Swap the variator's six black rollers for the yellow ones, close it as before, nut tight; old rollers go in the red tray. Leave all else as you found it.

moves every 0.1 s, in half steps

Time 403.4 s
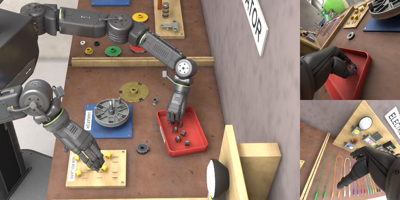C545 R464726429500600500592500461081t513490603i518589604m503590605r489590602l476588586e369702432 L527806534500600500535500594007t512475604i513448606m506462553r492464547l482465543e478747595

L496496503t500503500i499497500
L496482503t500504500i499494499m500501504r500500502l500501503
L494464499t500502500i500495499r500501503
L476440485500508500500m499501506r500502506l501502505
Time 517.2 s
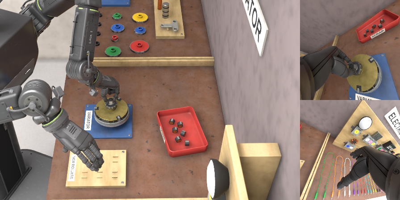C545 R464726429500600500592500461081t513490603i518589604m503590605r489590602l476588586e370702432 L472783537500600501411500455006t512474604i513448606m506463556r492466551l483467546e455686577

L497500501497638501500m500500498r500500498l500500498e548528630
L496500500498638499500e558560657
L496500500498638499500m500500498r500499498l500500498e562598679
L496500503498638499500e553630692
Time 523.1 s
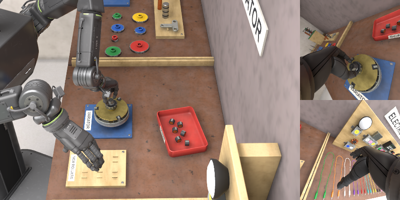C545 R464726429500600500592500461081t513490603i518589604m503590605r489590602l476588586e370702432 L472783537500600500446500416016t512481604i513440605m505464562r492466556l482468550e455689572

L498502504500496500500t501495500i500505500
L498504504
L498504504500496500500t500495500i500505500
Lt500496500i500506500
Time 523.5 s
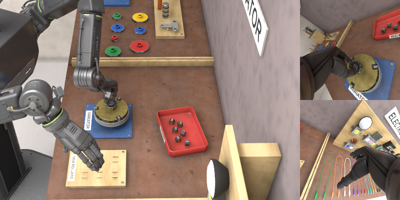C545 R464726429500600500592500461081t513490603i518589604m503590605r489590602l476588586e370702432 L472783537500600500447500415009t513476605i513445606m505464562r492466556l482468550e455689572

Lt500496500i500506500
Lt500498500i500501500
Lt500495499i501507498
L499500502500504500500t501489497i502512496m500500498r500500497l500500498
L499500502500526500500t501485495i502516494l501500498e494492506
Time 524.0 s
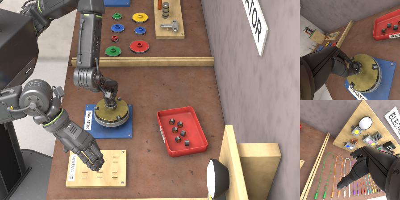C545 R464726429500600500592500461081t513490603i518589604m503590605r489590602l476588586e370702432 L472783537500600500446500416006t513474605i513447606m505464561r492466554l482468549e456689572

L499500502499554502500m501500497l501500498
L500498504499590502500t501485495i503516495r500500498l501500498
L498498504499618502500m500500497r500500498l500500498e511486567
L498500504498636499500r500500498l500500498
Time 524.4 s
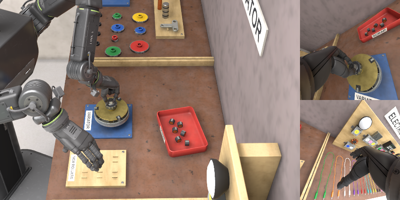C545 R464726429500600500592500461081t513490603i518589604m503590605r489590602l476588586e370702432 L472783537499600500412500452006t513474605i514448606m505464558r492466551l483468546e455687577

L497500501498644499500e542520625
L497500501497646501500m500500497r500500498l500500498e561562665
L496500500497648501500e568606694
L497500501497648501500e554634702
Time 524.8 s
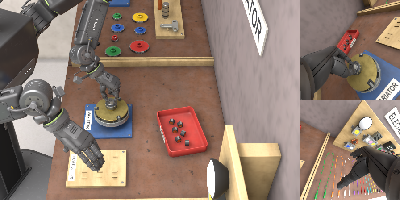C545 R464726429500600500592500461081t513490603i518589604m503590605r489590602l476588586e370702432 L472783537498600501405498532006t511474604i514447606m505464555r492466549l482468544e463693601

L496500503496646498500t503485495m500499498r499499498l500499499e530644689
L498500504498642499500e507624651
L498502504498638499500
L498500504498630499500e491548559
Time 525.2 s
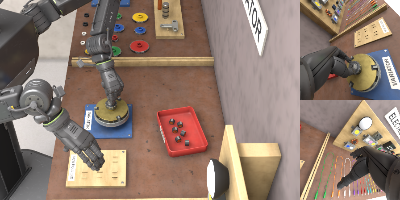C545 R464726429500600500592500461081t513490603i518589604m503590605r489590602l476588586e369702432 L472784537499600503458497591006t512473604i514447606m505463553r491465548l482467544e466712627

L500500500496620500500e503558531
L502500501495618502500e516582516
L502500501496626503500
L499500502498636504500
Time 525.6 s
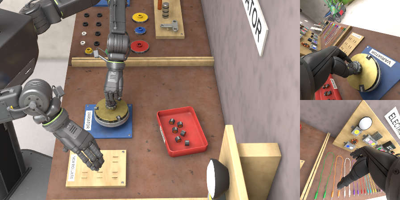C545 R464726429500600500592500461081t513490603i518589604m503590605r489590602l476588586e369702432 L473784537502600502525498597006t514473604i514447606m505463553r491465548l482467544e468723631

L497500501497644505500
L497500501497648505500e542540409
L496500500499650506500e539506387
L496500500500644504500e528466377
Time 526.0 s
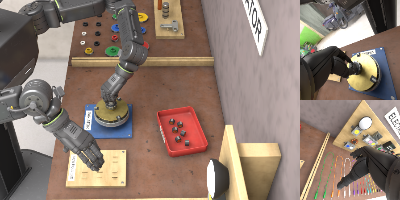C545 R464726429500600500592500461081t513490603i518589604m503590605r489590602l476588586e369702432 L472784537501600500588499548006t514473604i514447606m505463553r491465548l482467544e474730619

L496500500500626504500e511416367
L496500503501598503500e493392378
L498498504502560501500
Le488448450
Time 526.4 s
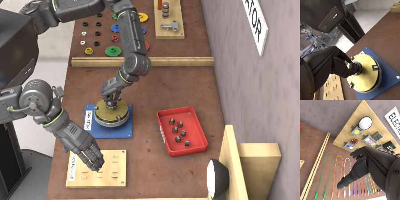C545 R464726428500600500592500461081t513490603i518589604m503590605r489590602l476588586e369702432 L472784537500600499600500498006t514474604i514448606m505463553r491465548l482467544e475716601

hold
R500498504
hold
Lt502486496i501514495r500499499l500499500
Lt501494498i500506498
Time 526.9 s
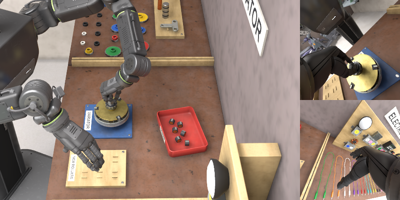C545 R464726429500600500592500461081t513490603i518589604m503590605r489590602l476588586e369702432 L472784537500600500600500495007t513474604i513448606m505463553r491465547l482466543e474713598

Lt500501500i501500500r500501500l500501500
L499496502500492500500i501499500r500501500l500501500
L499494502500484500500t500501500i500499500
L499496502500466500500t500502500i500498500
L499496502500448500500t500504500i500496500e500512546
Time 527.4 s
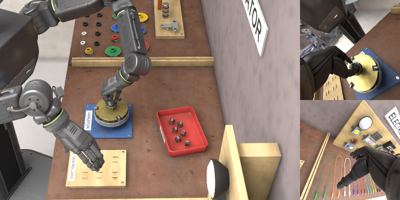C545 R464726429500600500592500461081t513490603i518589604m503590605r489590602l476588586e369702432 L472783537500600500600500503010t513476605i514445606m505463553r491466548l482467543e474713600

L498498504500420500500t500505500i500495500m500501504r500501502l501501502e499528577
L498500504500392500500t500503500m500501506r500501505l501500504e496548609
L498500504500370500500i499498499m500501506r500500504
L498498504498360499500m500500505r500500503l500500502e472526619
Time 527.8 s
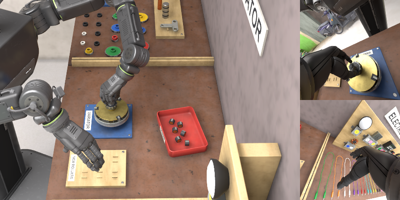C545 R464726429500600500592500461081t513490603i518589604m503590605r489590602l476588586e369702432 L472783537501600501584499554016t513480605i513441606m505464558r492466552l482467547e473718614

L499496502498356499500r500500502l500500503
L498496499496354498500e460470574
L496496498496364500500m500500501r500500502
L494496499495380502500i500501500m500500501e466426509
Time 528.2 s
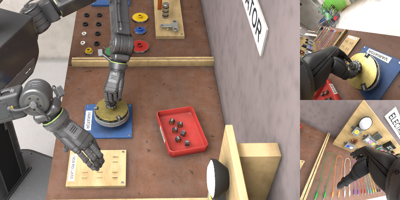C545 R464726429500600500592500461081t513490603i518589604m503590605r489590602l476588586e369702432 L473784538501600503528497596016t513481605i513440605m505464561r492466554l482467549e467714628

L491496500495392502500r500500502e480456503
L491498500497388501500e504514502
L498496499498374499500e524546490
L504494497496360498500
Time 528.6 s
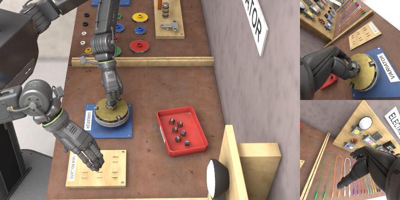C545 R464726429500600500592500461081t513490603i518589604m503590605r489590602l476588586e370702432 L471784538498600503457497590016t513481605i513441605m505464562r492467556l482467550e466712628

L506492497496354495500e534496412
L502494496496352495500e520444366
L499496497498354495500e497400330
L500496500501354494500e464378310
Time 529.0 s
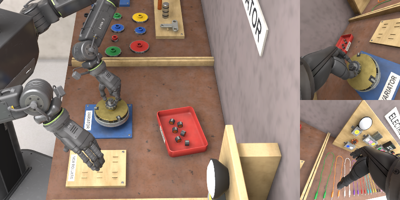C545 R464726429499600500592500461081t513490603i518589604m503590605r489590602l476588586e370702432 L472783537497600500405498531016t513481605i513441605m505464562r492467556l482467550e470707611

L501496503503352495500e438380307
L503496504505352496500e425406323
L503496504504352497500e433440350
L501496503501370498500e446468385
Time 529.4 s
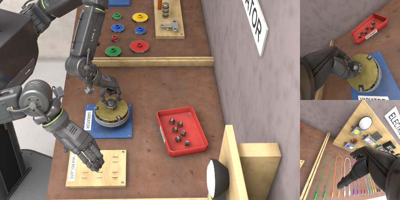C545 R464727428500600500592500461081t513490603i518589604m503590605r489590602l476588586e370702432 L472783537499600500412499452016t513481605i513441605m505464562r492467556l482467550e460691583

L499496502501394498500e461484417
L499498502501432498500
L499498502500464500500
L499498502500486500500
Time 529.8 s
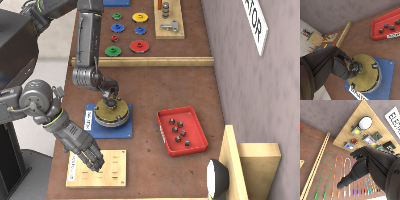C545 R464727429500600500592500461081t513490603i518589604m503590605r489590602l476588586e370702432 L472783537500600500444500417016t513481605i513441605m505464562r492467556l482467550e455689572

hold
hold
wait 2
L498502504500498500500t500495500i500503500
L498504504i500504500
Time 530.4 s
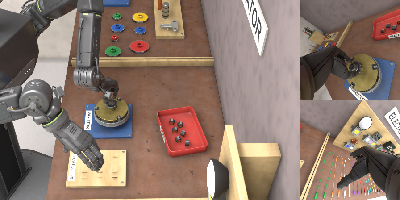C545 R464726429500600500592500461081t513490603i518589604m503590605r489590602l476588586e370702432 L472783537500600500446500416014t513480605i513441605m505464562r492467556l482467550e455689572

Lt500495500i500504500
L499502502500498500500t500496500i500504500
Lt500496500i500504500
Lt500501500i500504500
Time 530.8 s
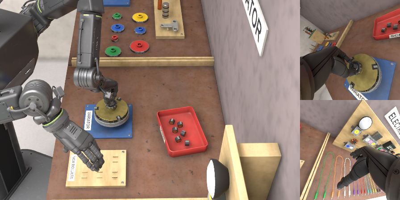C545 R464727429500600500592500461081t513490603i518589604m503590605r489590602l476588586e370702432 L472784537500600500447500415008t513475605i513446605m505464562r492467556l482467550e455689572

Lt500497499i500502499
L499500502500504500500t501491497i501508497m500500499r500500498l500500499
L499498502500526500500t501485495i502512495m500500497l501500498e492490502
L499498502500554500500t501485495i502513496r500500497
L498498504500590500500m500500497l501500498
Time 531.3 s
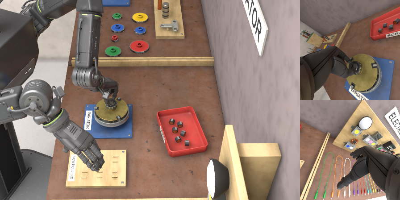C545 R464727429500600500592500461081t513490603i518589604m503590605r489590602l476588586e370702432 L472784537500600500438500422006t513474604i513447605m505464560r492467554l482467548e454688572

L498498504500618500500m500500497r500500498l500500498e519492574
L498498504499636502500r500500498l500500498e539510608
L499500502499644502500m500500497r500500498l500500498e553532638
L497498501497648501500e563566668
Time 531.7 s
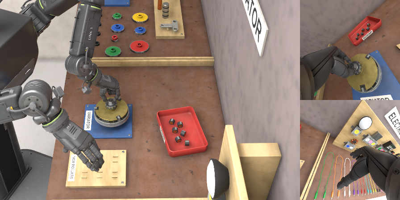C545 R464726429500600500592500461081t513490603i518589604m503590605r489590602l476588586e370702432 L472784537499600501402499481006t513474604i513447605m506464556r492467551l482467546e459688587

L496498500497648501500m500500498r500500498l500499498e564602694
L497498501496648500500e550632702
L498498504496646498500m500499498r500499498e525640689
L498500504496642498500e503620650
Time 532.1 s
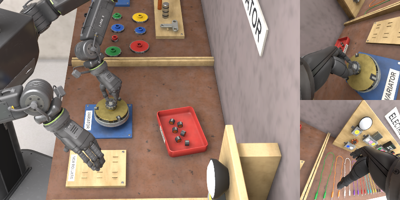C545 R464726429500600500592500461081t513490603i518589604m503590605r489590602l476588586e370702432 L472784537498600501420498560006t512473604i513447605m506463554r492467549l482466544e467706617

L498500504496638498500e490584606
L499500502496632498500e491552559
L502498501496628500500t502488496r500499499l500499499e503562533
L502498501496628500500e516574509
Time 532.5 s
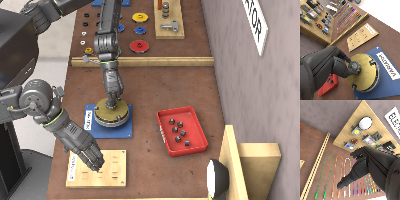C545 R464726429500600500592500461081t513490603i518589604m503590605r489590602l476588586e369702432 L472784537500600502483498599006t512473604i513446605m506463553r492466548l482466543e466718631

L500498500497634501500
L498498499496642503500
L496498498498648504500r499499499e541544424
L496498500497650505500e542528402
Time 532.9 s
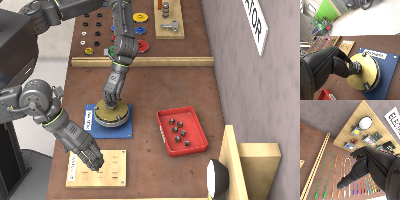C545 R464726429500600500592500461081t513490603i518589604m503590605r489590602l476588586e370702432 L473784537501600501556498583006t514472604i513446605m506463553r492465547l482465543e471729626

L496498500498650504500e537494381
L494498499500642504500t499488496i503515495e525454375
L494498499501622503500e506408367
L496498500502590501500e491398386
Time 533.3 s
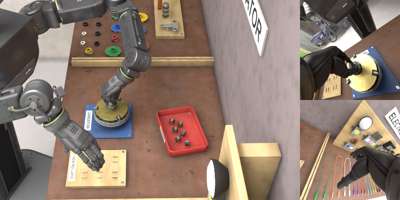C545 R464727429499600500592500461081t513490603i518589604m503590605r489590602l476588586e370702432 L472784537500600500598500518006t513474604i514448605m506463553r491464547l482465543e476724607

L498496504500552500500e486422424
Li501512496
hold
L499498502501502498500
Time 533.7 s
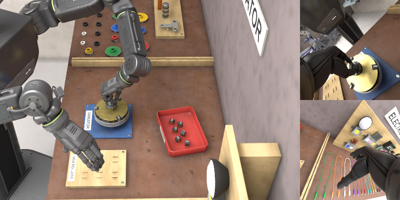C545 R464726429500600500592500461081t513490603i518589604m503590605r489590602l476588586e369702432 L472784537499600500600501496007t513474604i513448605m506463553r491464547l482465543e474714598

hold
hold
Lt501488497i502510497
L499496502500498500500t500496499i501504499
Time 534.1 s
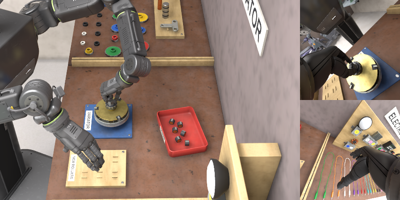C545 R464726429500600500592500461081t513490603i518589604m503590605r489590602l476588586e369702432 L472784537500600500600500495007t513474604i513447605m506463553r491464547l482465543e474714598

L499494502500490500500t500501500i500499500
L498494504500480500500t500501500
L498496504500462500500t500502500i500499500
L498498504500444500500t500502500i500498500e500514550
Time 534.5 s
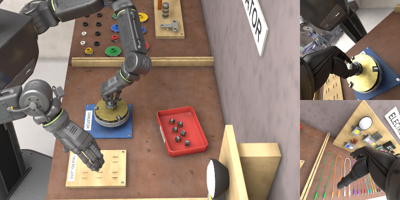C545 R464726429500600500592500461081t513490603i518589604m503590605r489590602l476588586e369702432 L472783537500600500600500509010t513477604i513445605m506463553r491464547l482465543e474714600

L498500504500418500500t500504500i500496500e501538582
L499500502500394500500i500497500e495550606
L499498502498376499500m500501504r500500503l500501503
L499498502498368499500i500499500m500500505r500501503e472514606
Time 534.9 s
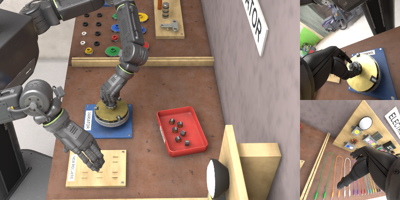C545 R464727429500600500592500461081t513490603i518589604m503590605r489590602l476588586e369702432 L472784537501600501578499563014t513480604i513442605m506463555r491465548l482466544e473719615

L497496501498364499500m500500505r500502506l501502505
L497496501497366501500m500500505r500500503l500500503e463476573
L497496501497374501500t500501500i500499500m500500504r500500503l500500502e466468550
L496496500496382500500l500500501e475474534
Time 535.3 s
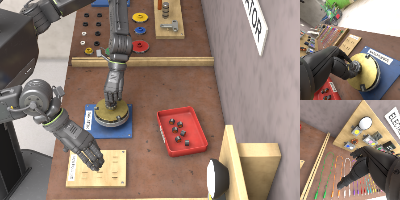C545 R464726429500600500592500461081t513490603i518589604m503590605r489590602l476588586e370702432 L473784538500600502515498599016t513480604i513441605m506463561r491465553l481466548e467716628

L494496499497386501500r500500502l501501502e487482516
L494498499497386501500m500500501
L496496498496382498500r500500501
L501496498497376496500
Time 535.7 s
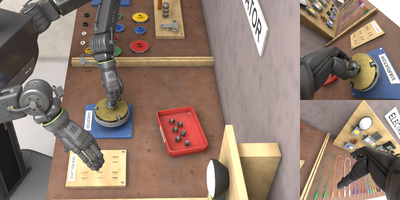C545 R464726429500600500592500461081t513490603i518589604m503590605r489590602l476588586e370702432 L471784538499600502453497588016t513481604i513441605m506463562r491466555l482467550e466714629

L504494497496368495500r500501501e528490424
L502496496497364496500e529468393
L502496496497370496500e513436366
L501496498500390496500e497422367
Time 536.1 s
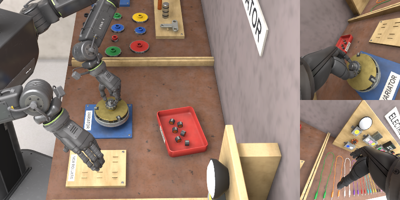C545 R464726429500600500592500461081t513490603i518589604m503590605r489590602l476588586e370702432 L472784537498600500406498534016t513481604i513441605m506463562r491466555l482468550e470710615

L502496501500414496500e484424387
L499496502502448496500
L500498504501474498500
hold
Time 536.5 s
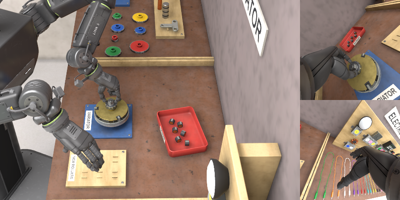C545 R464726428500600500592500461081t513490603i518589604m503590605r489590602l476588586e370702432 L472783537500600500400500505016t513481604i513441605m506463562r491466556l482468550e468700601

hold
hold
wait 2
L497500501500494500500t500496500i500503500e496492486
L497502501500490500500t500495500i500504500e493488480
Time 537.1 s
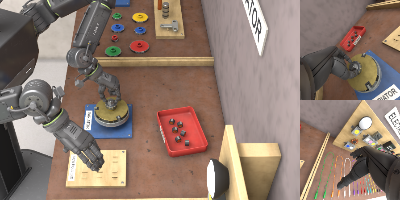C545 R464726429500600500592500461081t513490603i518589604m503590605r489590602l476588586e370702432 L472783537500600500400500504015t513480604i513441605m506463562r491466556l482468550e468700600

Li500504500e494490481
Lt500496500i500504500
Lt500496500i500504500
Lt500496500i499500500
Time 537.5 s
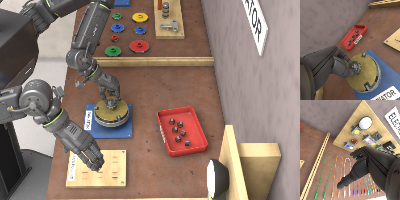C545 R464726429500600500592500461081t513490603i518589604m503590605r489590602l476588586e370702432 L472784537500600500400500501008t513475604i513445606m506463562r491466556l482468550e467698598

Lt499500500i500502500
L499500502500504500500t501484494i503517494m500500499r500500499l500500499
L499500502500526500500t503470485i506532484m500500497r500500497l500500498
L499500502500554500500t506461476i509539474l501500498
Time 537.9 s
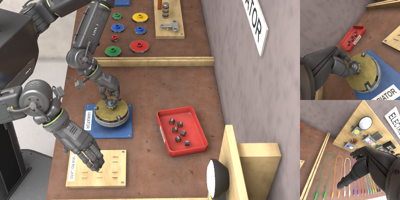C545 R464727429500600500592500461081t513490603i518589604m503590605r489590602l476588586e370702432 L472784537500600501400500508004t513472604i513447605m506463560r491466554l482467548e467699599

L499500502498590499500m500500497r500500498l501499498
L499498502498616499500m500500497r500500498l501499498e506566635
L499498502498618499500i509538475r500500498e507592643
L501498503498604499500m500500497r500500498l500500498e501590621
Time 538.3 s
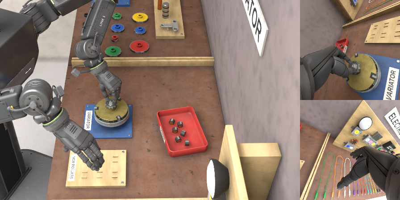C545 R464726429500600500592500461081t513490603i518589604m503590605r489590602l476588586e370702432 L472784537499600500422499562004t513471604i513447605m506463557r492466551l483467546e468706617

L502498501498582499500
L500498500498564499500m500500498r500500498l500500498e490536552
L498498499500554500500m500500498r500499498e494528533
L498498499500550500500
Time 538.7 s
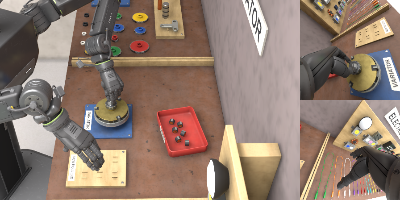C545 R464726429500600500592500461081t513490603i518589604m503590605r489590602l476588586e370702432 L472784537500600500450500587004t515471604i513447605m506463554r492466549l482467544e467715628

L498500499500550500500e497520519
L498498499500550500500i509539474m500499499r500499499l500499499e499520515
L498498499500550500500
L498498499500550500500
